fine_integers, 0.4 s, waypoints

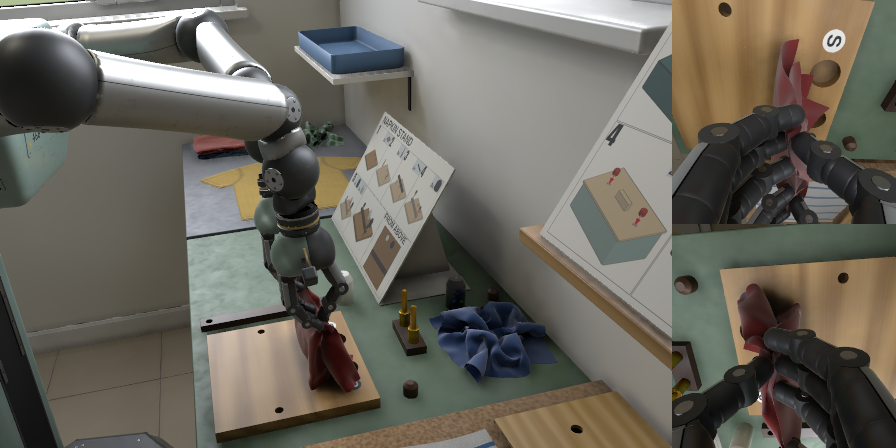R 566 -307 148, 5 1 -100, -99 -16 -5, 0, tips 0 -17 143, 23 -4 144, 0 1 146, -23 -3 145. L 543 -203 149, 9 -26 -96, 99 16 5, 0, tips 0 15 143, 23 5 144, 0 -3 146, -23 3 145. Base. Camera 561 -1077 662, 6 90 -43, 99 -9 -6
56645,-30717,14751,-23590,20139,-508,0,0,-1667,14346,2303,-428,14437,0,81,14646,-2303,-324,14504,54329,-20264,14871,18803,21990,-2060,43,0,1480,14335,2303,493,14378,0,-333,14588,-2303,311,14496,0,0,0

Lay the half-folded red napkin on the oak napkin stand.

49720,-31893,8290,-22989,19693,-1536,0,0,-1086,14147,2303,-440,14389,0,-530,14341,-2303,-528,14419,47308,-21293,8330,18363,21633,-922,0,0,759,14034,2303,472,14385,0,136,14399,-2303,502,14397,-1,5,3
